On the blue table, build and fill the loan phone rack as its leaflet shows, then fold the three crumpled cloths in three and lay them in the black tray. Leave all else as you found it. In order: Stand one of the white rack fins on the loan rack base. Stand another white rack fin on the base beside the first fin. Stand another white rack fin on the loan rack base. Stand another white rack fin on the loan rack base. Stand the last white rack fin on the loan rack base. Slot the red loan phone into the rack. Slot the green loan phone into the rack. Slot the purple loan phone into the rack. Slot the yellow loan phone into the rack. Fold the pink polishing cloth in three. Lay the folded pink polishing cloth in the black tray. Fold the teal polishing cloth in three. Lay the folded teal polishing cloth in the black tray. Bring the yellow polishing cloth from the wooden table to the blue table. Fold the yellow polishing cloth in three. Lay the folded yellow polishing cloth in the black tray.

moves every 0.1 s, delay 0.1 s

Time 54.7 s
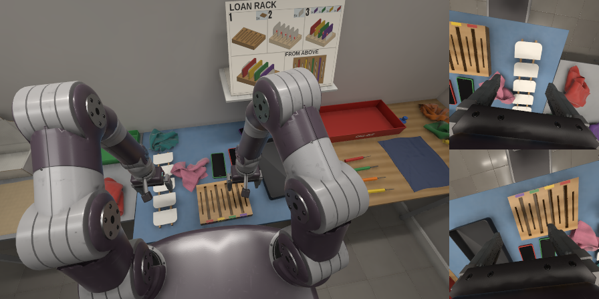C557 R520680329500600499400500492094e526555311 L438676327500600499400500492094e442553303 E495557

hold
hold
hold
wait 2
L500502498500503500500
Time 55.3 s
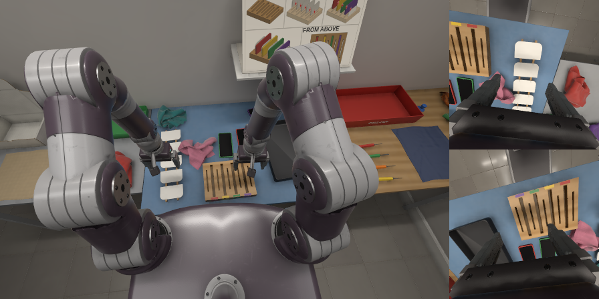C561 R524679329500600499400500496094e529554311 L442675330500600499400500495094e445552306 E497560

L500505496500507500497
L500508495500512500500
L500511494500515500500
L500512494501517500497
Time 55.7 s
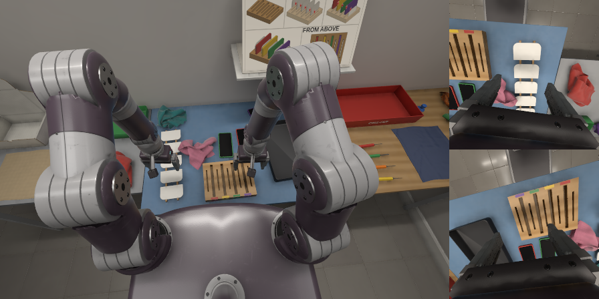C561 R524679329500600499400500496094e529554311 L442678329500600499400500506091e445553307 E497560

L501513493501518500495
L501513492500518500500
L500513493500518500497
L500512493500518500500
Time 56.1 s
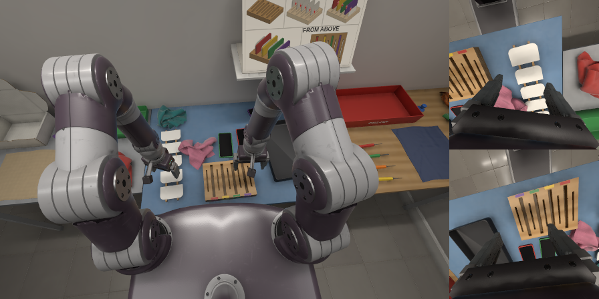C561 R524679329500600499400500496094e529554311 L442684326500600499405501532086e444558311 E497560

L500512493500517501500
L500513493501517501500
L500513493501518500496
L500513493500518500500
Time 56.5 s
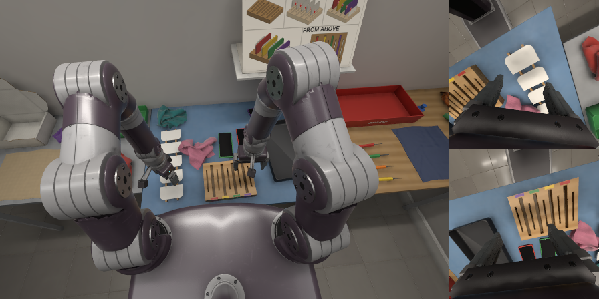C561 R524679329500600499400500496094e529554311 L442690323500600500418500557083e443563313 E497560

L500513493500517500497
L500512493500517500500
L500512493500518501500
L500512493500518501500
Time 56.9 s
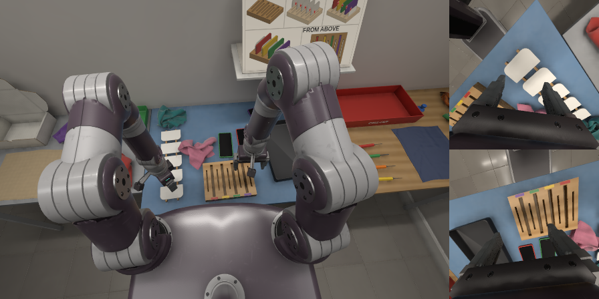C561 R524679329500600499400500496094e529554311 L442696320500600499436501577076e443569313 E497560

L501512493501518500495
L500513494501517500500
L500513494500517500500
L500512493500517500500
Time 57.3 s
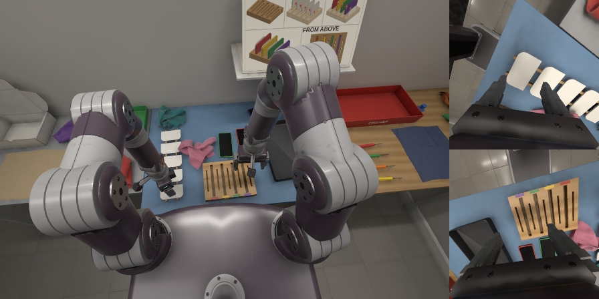C561 R524679329500600499400500496094e529554311 L442702318500600500459500591071e443575309 E497560

L500512493500517500497
L500509494500513500500
L500505496500508500500
L500502498501504501500
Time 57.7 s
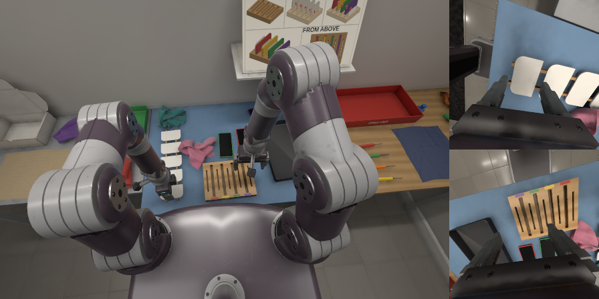C561 R524679329500600499400500496094e529554311 L442708315500600500483500598068e443580307 E497560

hold
L501499499500500500500
hold
hold
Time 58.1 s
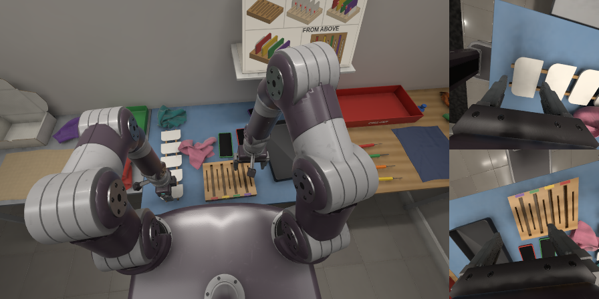C561 R524679329500600499400500496094e529554311 L442708315500600500486500599068e443581306 E497560

L500499499500500500495
L499501499
L499504499
L499505500
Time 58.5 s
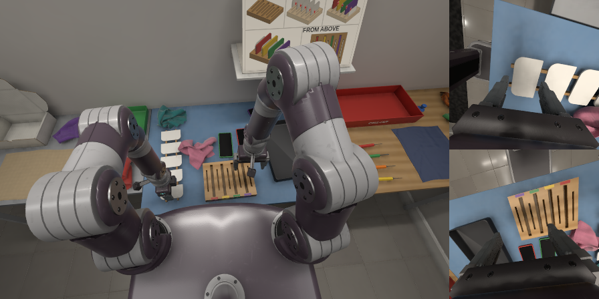C561 R524679329500600499400500496094e529554311 L441709315500600500486500599063e443582306 E497560

L498504500
L498504500
L499504500
L499504500
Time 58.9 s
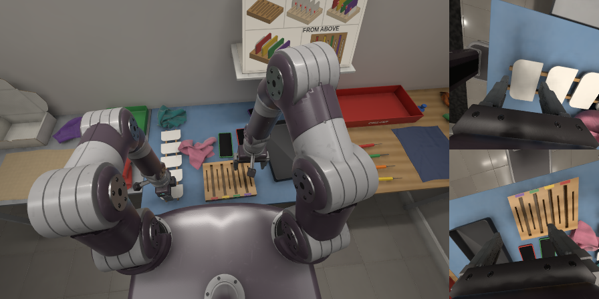C561 R524679329500600499400500496094e529554311 L441711315500600500486500599063e442584306 E497560

L499504500
L499505499
L500505499
L500505500
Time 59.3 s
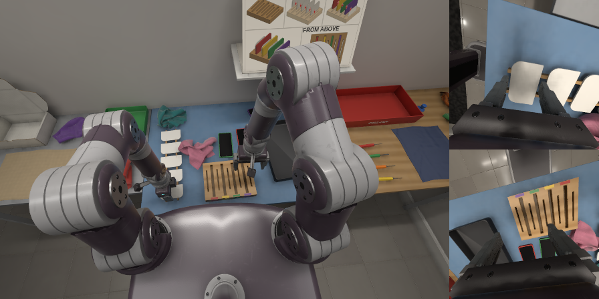C561 R524679329500600499400500496094e529554311 L440713316500600500486500599063e442586307 E497560

L500504500
L500504499
L500505499
hold
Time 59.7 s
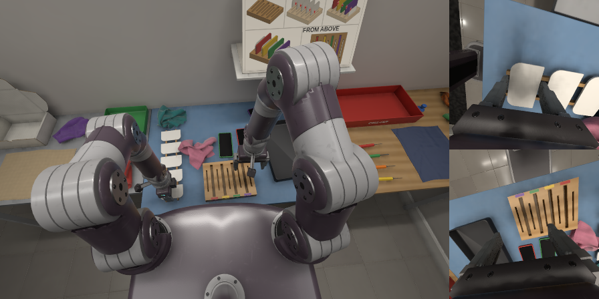C561 R524679329500600499400500496094e529554311 L440716316500600500486500599063e442589307 E497560

hold
hold
hold
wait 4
L501499499500500500485
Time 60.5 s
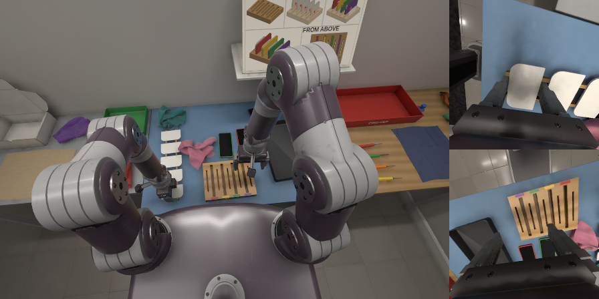C561 R524679329500600499400500496094e529554311 L440717316500600500486500599063e442590307 E497560

hold
hold
hold
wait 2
R502497502500499500491 L500495499
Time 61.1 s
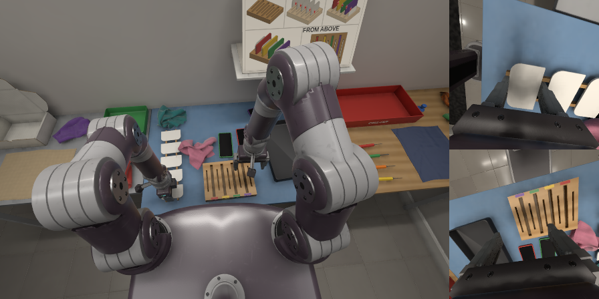C561 R524679329500600499400500496094e529554311 L440717316500600500486500599059e442590307 E497560

R503494506500499500464 L500489499
R505490511500498500500 L503483500500499499500
R506486515500497500472 L507480500499498497500
R507485518501497500500 L515483501498496493500
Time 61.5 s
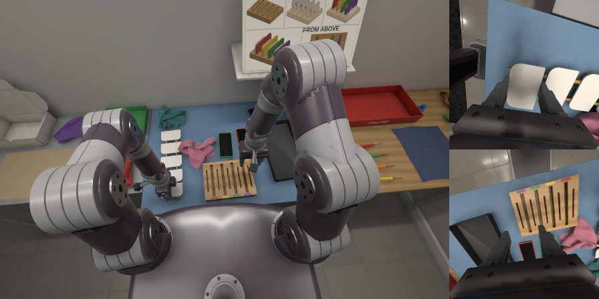C561 R526675333500600499400500493044e531553311 L441711316501600500485500599059e442585307 E497560

R507486517501497500491e504497498 L522487503498493489500e492488542
R505489513 L527490503497491486500
R503492508500499500500 L529491502497490485500
R502496503500499500500 L529491502497490484500
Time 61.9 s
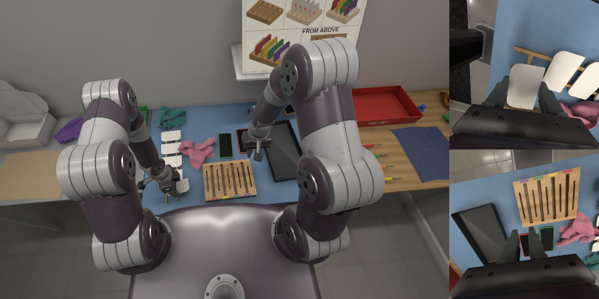C561 R528671340500600500401500490021e534551309 L450706317517598497475507597059e440580322 E497560

R501498499 L530490503498490484500
L530490503497490485500
L529489503497490485500
L527490503496490485500
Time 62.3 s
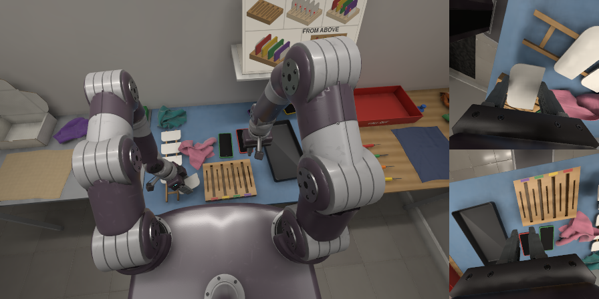C561 R528671340500600500401500489021e535551309 L463702319538592497463518591059e439579329 E497560

L526491503494491485500
L525492502492492486500
L524493502491492487500
L522494502490492487500
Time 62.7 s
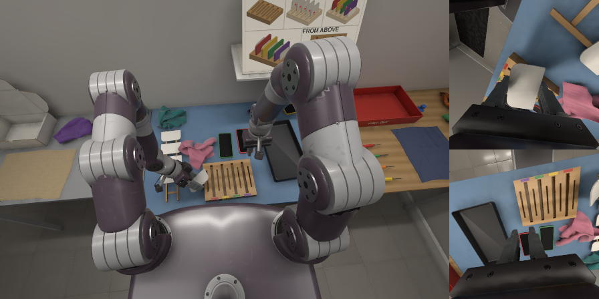C561 R528671340500600500401500489021e535551309 L474698321557582495457535583059e439581331 E497560

L522494502489492487500
L522493502489492488500
L522493502489492488500
L522493502490492487500
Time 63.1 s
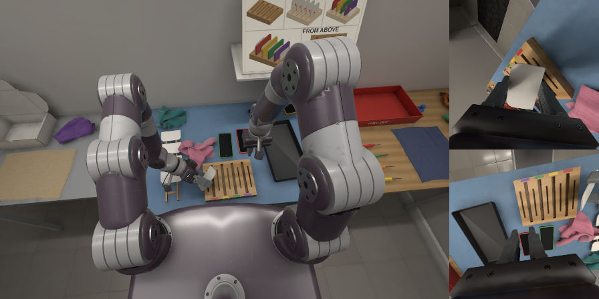C561 R528671340500600500401500489021e535551309 L483696322571570490455556570059e441585334 E497560

L521492503490492487500
L521492503490492488500
L522493503490492488500
L522493504490492488500
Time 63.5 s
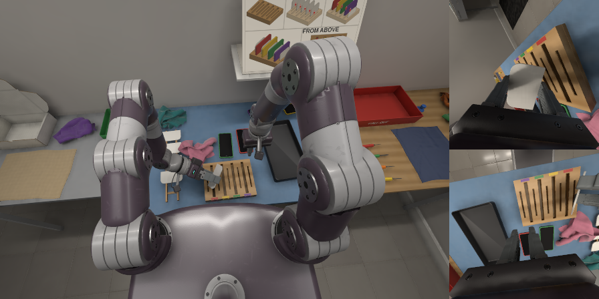C561 R528671340500600500401500489021e535551309 L493693323583554489460573555059e443591336 E497560

L521493504489492488500
L521492503489492487500
L520492503490491487500
L520493504490491488500
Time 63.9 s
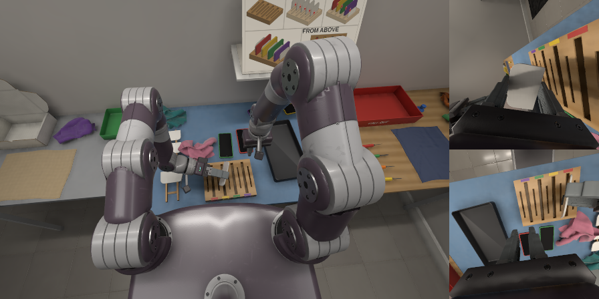C561 R528671340500600500401500489021e534551309 L502690325593537492469587537059e447598337 E497560

L520493504490492488500
L520492504490492488500
L520492505490492488500
L520493505489492487500
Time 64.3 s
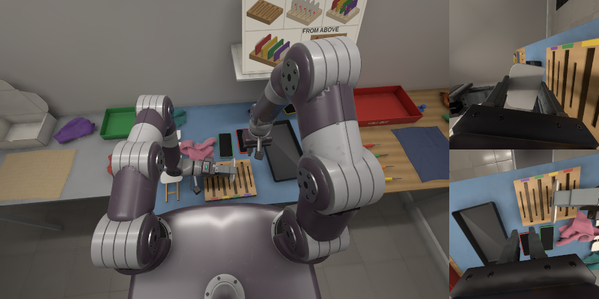C561 R528671340500600500401500489021e534551309 L510687327598520499481596519059e452606338 E497560

L520493504490492488500
L521493504491492489500
L522494504492493491500
L526497504495496494500
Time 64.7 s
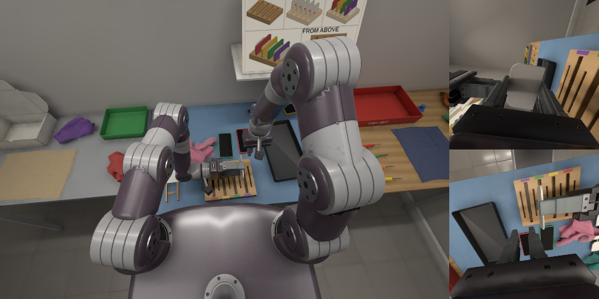C561 R528671340500600500401500489021e534551309 L520684330600504508496600503059e462613337 E497560

L528498503498498497500
L523499502
L515499501
L507499500
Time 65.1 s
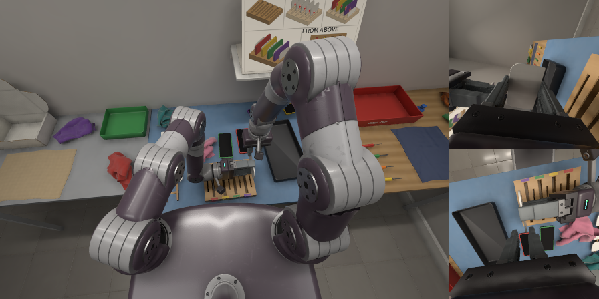C561 R528671340500600500401500489021e534551309 L530683331599500511500600500059e473615334 E497560

hold
hold
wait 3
R499499498
L500499499
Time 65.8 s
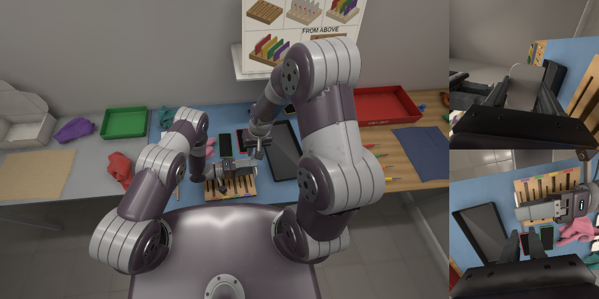C561 R528671340500600500401500489021e534551309 L531683331599500511500600500059e475615334 E497560

hold
R500499499
hold
R501501499
R502504498
R502508497500500500497
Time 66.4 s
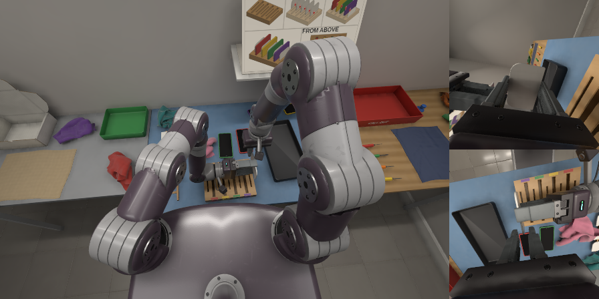C561 R528671340500600500401500489021e534551309 L531683331599500511500600500059e476615334 E497560

R502512498
R501514499501500500496
R500515498
R500513499
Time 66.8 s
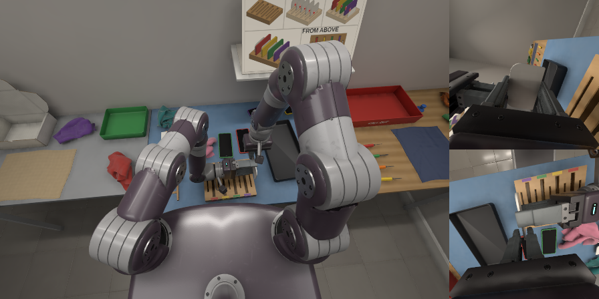C561 R529677339500600500401500489014e534554313 L531683331599500511500600500059e476615334 E497560

R500510499
R500506499
hold
R500500499500500500497
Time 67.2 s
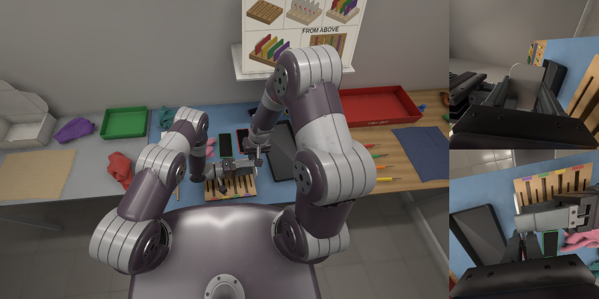C561 R529681339500600500401500489014e534558315 L531683331599500511500600500059e476615334 E497560

hold
R499499499
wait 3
R500499499500500500488
hold
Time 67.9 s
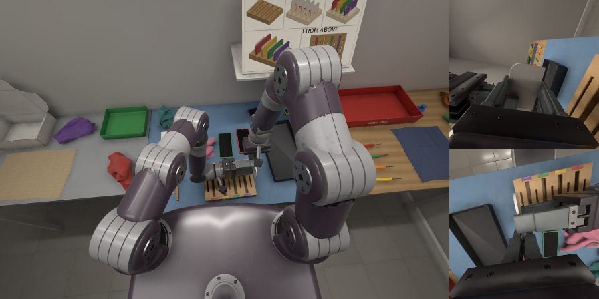C561 R529681339500600500401500489011e533558316 L531683331599500511500600500059e476615334 E497560

hold
hold
hold
hold
L500499499500500500513
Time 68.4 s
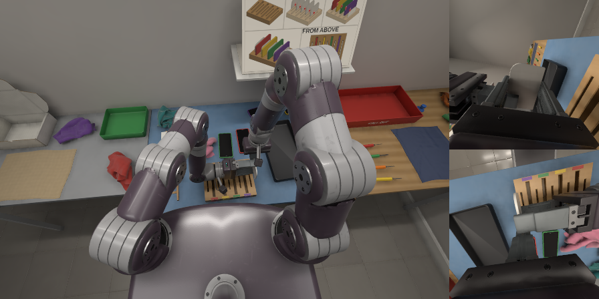C561 R529681339500600500401500489003e533558316 L531683331599500511500600500059e476615334 E497560

hold
hold
hold
hold
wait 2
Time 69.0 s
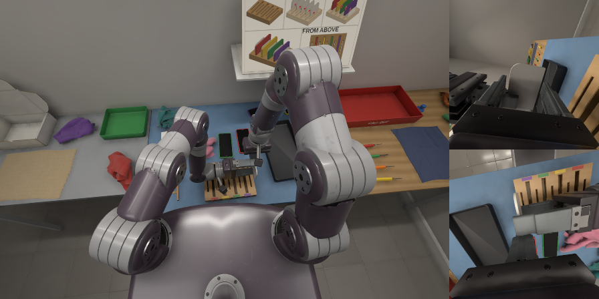C561 R529681339500600500401500489003e534558316 L531683331599500511500600500072e476615334 E497560

hold
L499500499
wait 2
L499499499
hold
L499499499
L495499498
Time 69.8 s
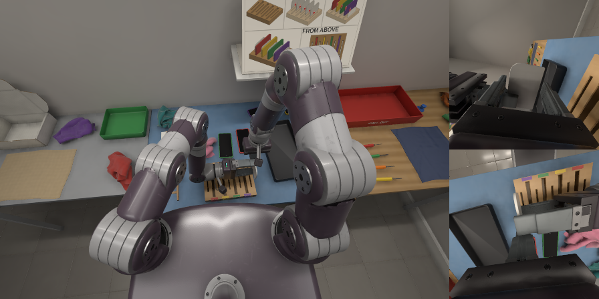C561 R529681339500600500401500489003e534558316 L531683331599500511500600500072e475615334 E497560

L489499498
L482499497
L476500496501500500500
L474501496503502503500
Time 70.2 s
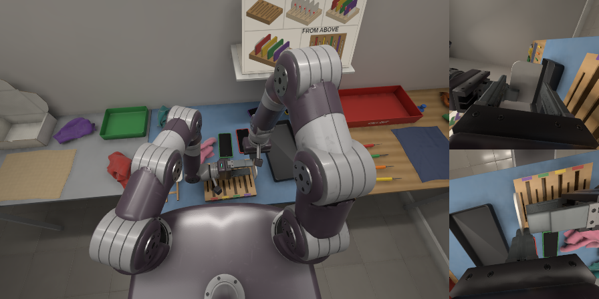C561 R529681339500600500401500489003e533558316 L525683331599500511500600500072e471615335 E497560

R499501499 L475502497505504506500
R499506498 L478503498508506509500
R500512498 L480504498510508511500
R500517499 L480504499511509512500
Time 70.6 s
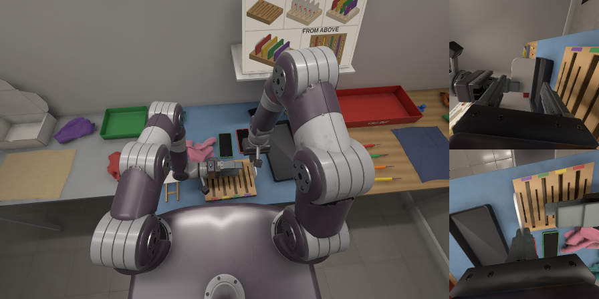C561 R529683339500600500401500489003e533559317 L515685330599510505490599510072e459612337 E497560

R499519499 L479505499511509512500
R498520498 L479505499511508513500
R499520498 L479505499511508513500
R499520499 L479504500511509513500
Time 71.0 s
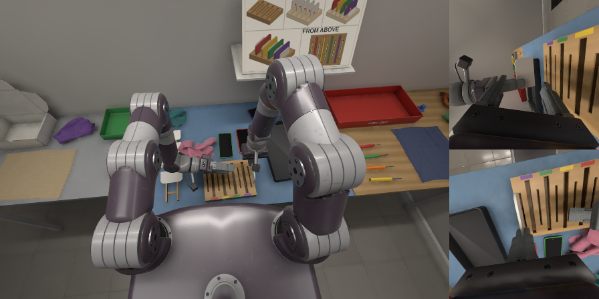C561 R529692339500600499401500489003e532566321 L505687330596527496475593528072e450603338 E497560

R499519498 L479504500511509513500
R499514498 L479505500511508512500
R500509498 L478505500511508512500
R500504499 L478504500511509513500
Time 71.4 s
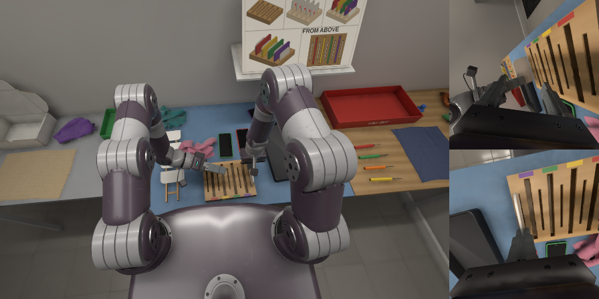C561 R528700338500600500401500489003e531573325 L496689330589545491464581546072e444595336 E497560

L478504500511508513500
L478504501511508513500
L478504501511509513500
L478504501511508513500
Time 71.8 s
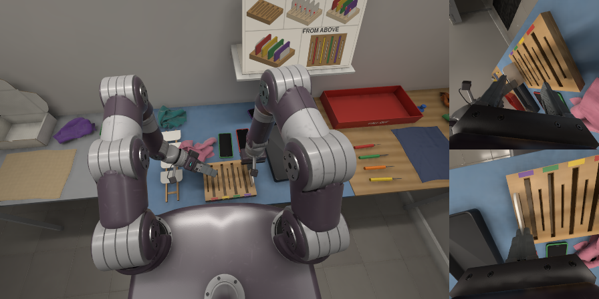C561 R528701339500600500401500489003e531575326 L486691331578562489457565563072e441587334 E497560

L478504501510508513500
L478504501510508513500
L478504501511508513500
L478503501511508513500
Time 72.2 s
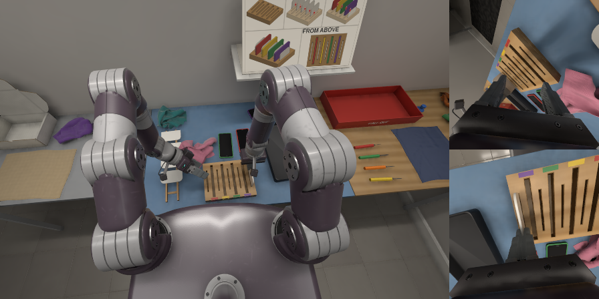C561 R528701339500600500401500489003e531575326 L476694331564577492456545577072e440580331 E497560

L477503502510509513500
L476504501509509513500
L474506501507509513497
L473506501505510514500
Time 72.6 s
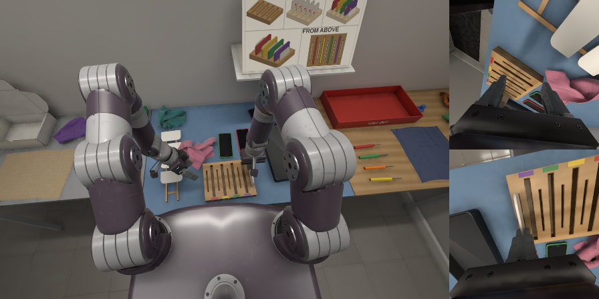C561 R528701339500600500401500489003e531575326 L466696332548588497460525588072e439575329 E497560

L472507501504510515496
L471507501503510516500
L470507501503510516500
L471507501503510516500
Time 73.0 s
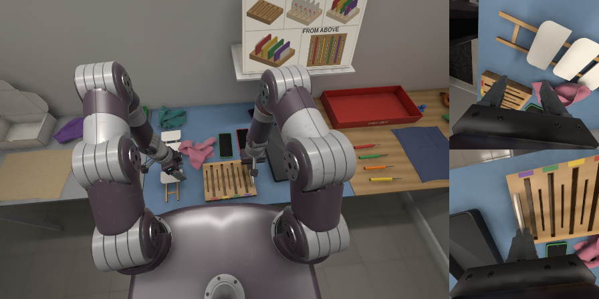C561 R528701339500600500401500489003e531575326 L453699333527596496471512595068e438574328 E497560

L471507502504510515496
L473508502504509514500
L476510500502508513500
L484515500501505509500
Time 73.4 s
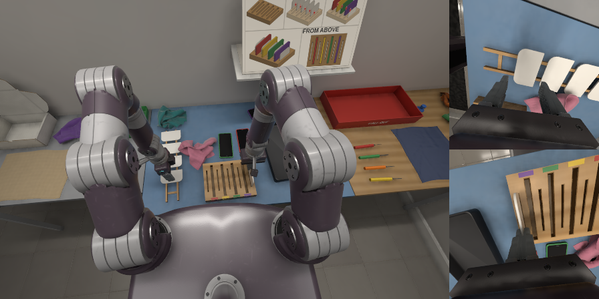C561 R528701339500600500401500489003e531575326 L440703334507600499483502599064e438575326 E497560

L493519500501502505500
L498517500
L500512500
L501506499
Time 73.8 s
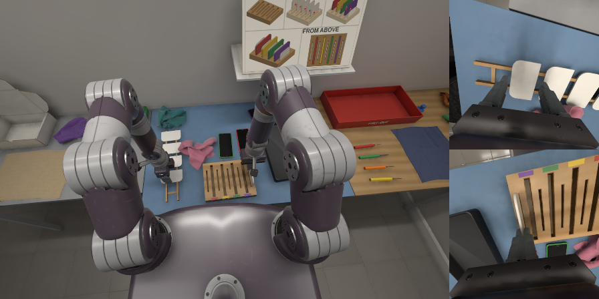C561 R528701339500600500401500489003e531575326 L437710334500600499486501599064e439582326 E497560

hold
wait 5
L501499499
hold
hold
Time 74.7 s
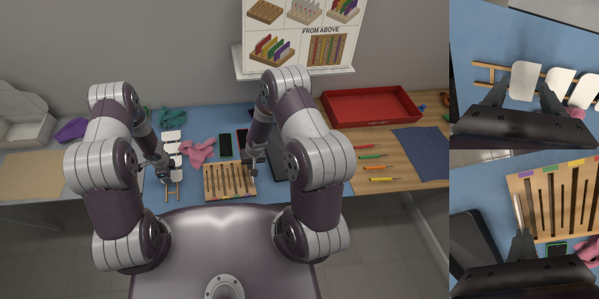C561 R528701339500600500401500489003e531575326 L437711334500600500486500599064e439584325 E497560

hold
R500499500
R500500501
R500501501
R501502501
R501503500
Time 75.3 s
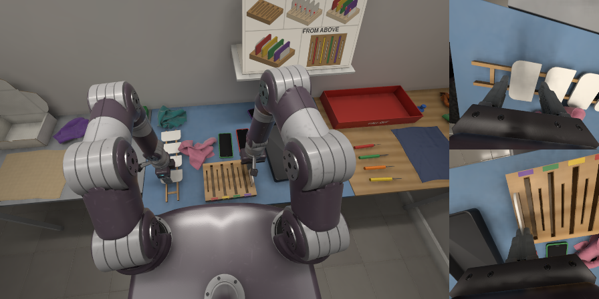C561 R528701339500600500401500489003e531575326 L437711334500600500486500599064e439584325 E497560

R500503500
R500503499
R500503499
R500503499
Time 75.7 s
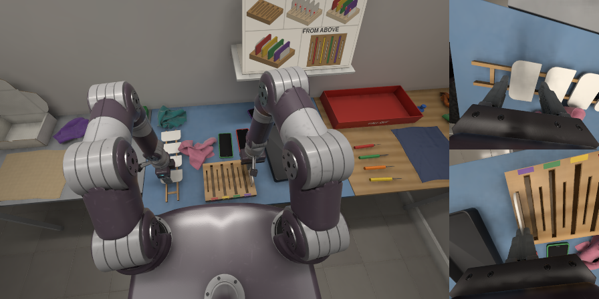C561 R528703339500600500401500489003e531577327 L437711334500600500486500599064e439584325 E497560

R501503499
R501503499
R500503499
R500503499
